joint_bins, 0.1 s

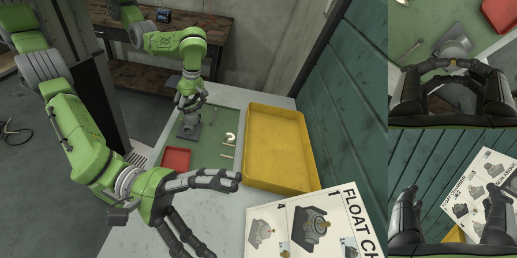R joints 25 -33 96 23 123 -31 37, 671 -357 293, 99 -1 11, 9 -59 -80, 126, tips 18 -74 147, 18 74 147, -18 74 147, -18 -74 147. L joints -24 -29 85 53 126 141 -151, 428 45 118, 0 0 -100, -51 -86 0, 8, tips 18 13 130, 18 -11 130, -18 -7 130, -18 6 130. Torso joints 729. Base. Camera 657 -460 591, -26 64 -72, 90 43 7

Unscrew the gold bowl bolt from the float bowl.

128 128 128 128 128 128 128 255 128 128 128 128 128 128 128 128 128 128 128 128 126 133 119 135 123 135 168 0 128 127 128 128 128 128 128 128 128 128 128 128 128 128 128 128
